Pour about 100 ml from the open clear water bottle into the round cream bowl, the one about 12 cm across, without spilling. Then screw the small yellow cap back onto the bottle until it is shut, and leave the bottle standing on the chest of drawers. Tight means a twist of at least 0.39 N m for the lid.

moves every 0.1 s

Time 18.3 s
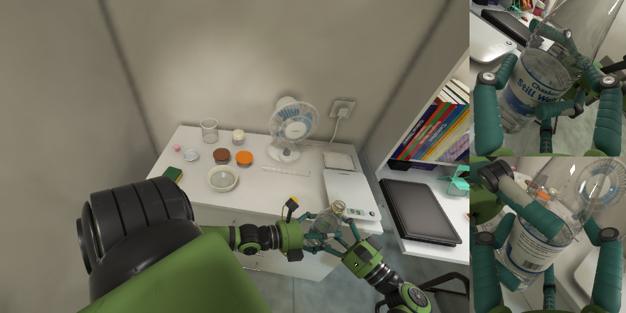C545 R563639314443500582542414528085e556622212 L566639307600500509504413450084e442620295

hold
R499499501500500500506
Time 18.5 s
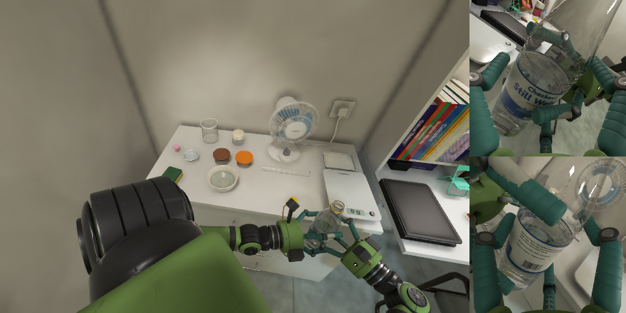C545 R563639314443500582541414528085e556622212 L566639306600500508504413450102e442620295

R500498501500500500505
L493500500
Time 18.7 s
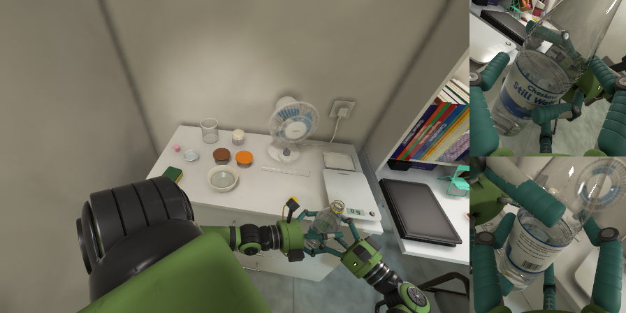C545 R563639314443500582541414529085e556622212 L566639306600500509504413450102e442620295

L483498499e485490505
L468496499500500501500e472482506
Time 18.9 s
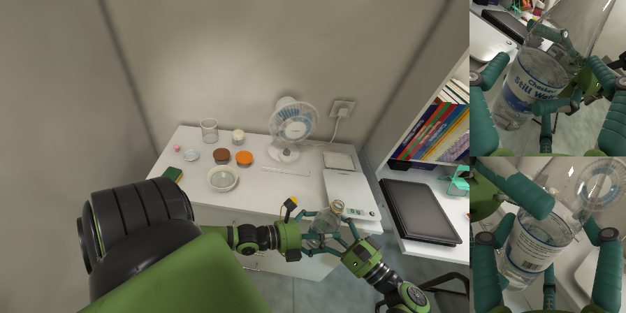C545 R563639314443500582541414529085e556622212 L563638306600500508504413450102e440619295

L454495501500500503500e460472507
R500499499500500500490 L452499508499500508500e458468507
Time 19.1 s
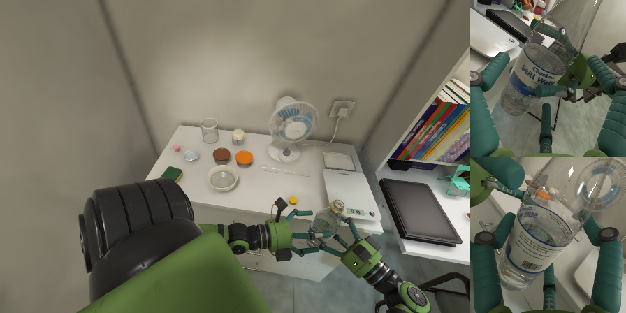C545 R563639314443500582541414529085e556622212 L556638306600502509506413450102e435615296

L462505519499501515500e467470511
L477512529498501521500
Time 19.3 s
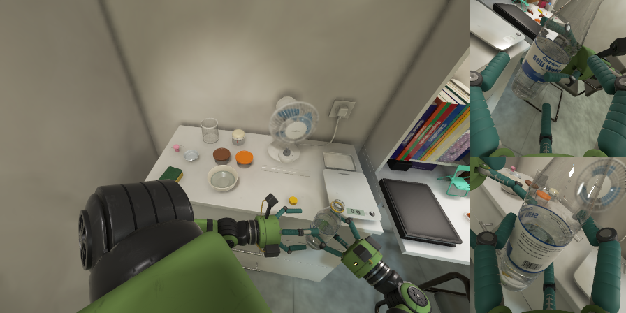C545 R563639314443500582541413528083e556622212 L551638308599507508510413451102e429610298

L489518536498500524500
L494520538498499525500e502488522
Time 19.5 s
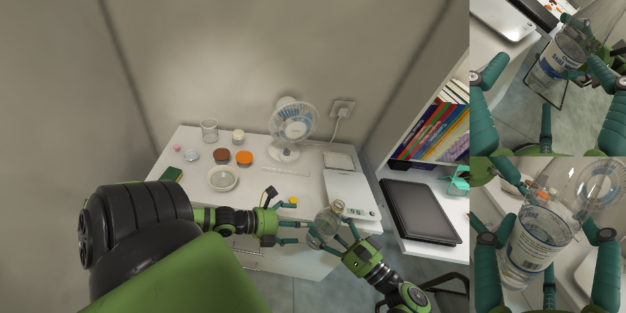C545 R563639314443500582541413529083e556622212 L548641314598520507521415452102e427606301

L496520537498499525500e508490524
L496519536498500526500e512490527
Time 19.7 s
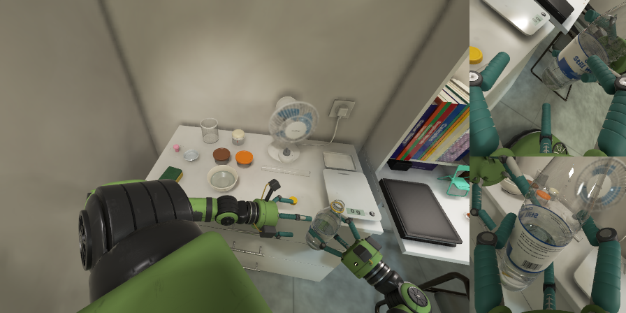C545 R563639314443500582541413529083e556622212 L547645321593537508536419453102e428605305

L497517534498500526500e516490531
L499515533498500526500e520490533
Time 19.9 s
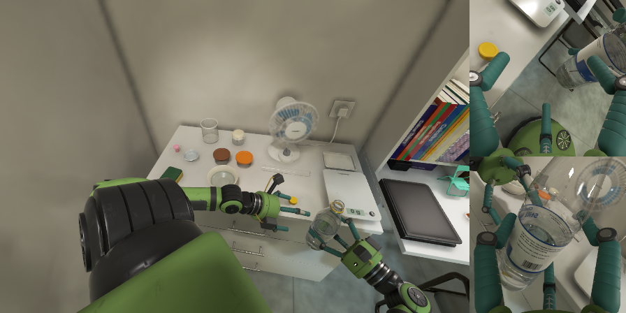C545 R563639314443500582541413529083e556622212 L547648327586550507547425454102e430603310

L500512531498500526500e524491533
L501510530498500526464
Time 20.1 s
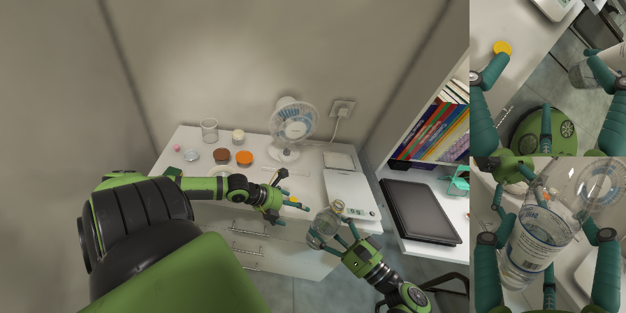C546 R563639314443500582541414529083e556622212 L547650331578562506557432455102e433602315

L501507527498500526500
L503504525498500526500
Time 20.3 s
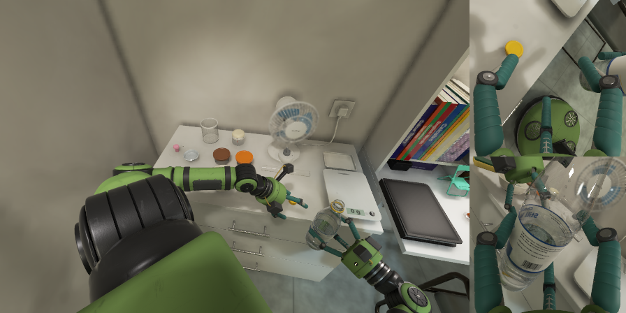C545 R563639314443500582541414529083e556622212 L547651336569572505567440456072e438600320

L504501523498500526500
L506498521498500526500
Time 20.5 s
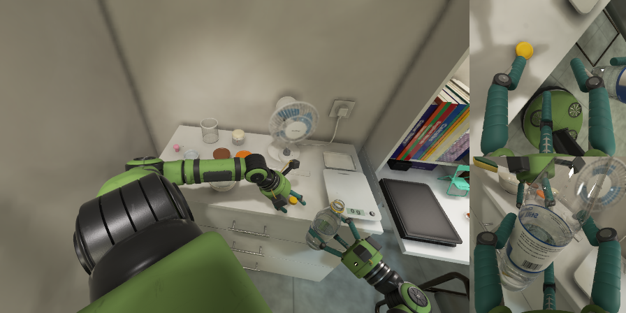C545 R563639314443500582541414529083e556622212 L548651340558582504574450456066e445600324

L507495518498500526500
L508493516498500526500
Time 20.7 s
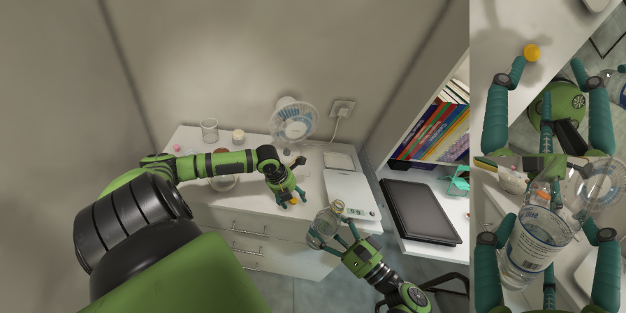C545 R563639314443500582541414529083e556622212 L549651342549587504579457457066e452600328

L509491514498500526500
L510490514498500526500
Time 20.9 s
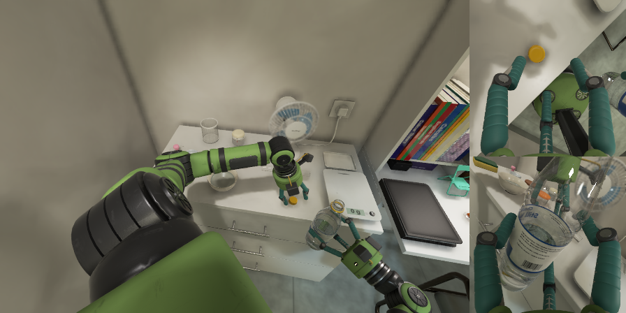C545 R563639314443500582541414529083e556622212 L551649345532595502586471457066e461600330

L510490514499500526500
L510496513499500525500
